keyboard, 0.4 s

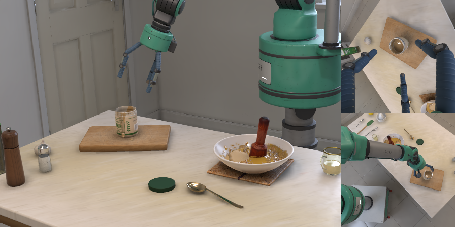R -132 519 1876, -41 91 -2, 42 21 88, 121. Camera 726, -1 32 95, 100 4 0

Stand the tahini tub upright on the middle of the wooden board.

> r1
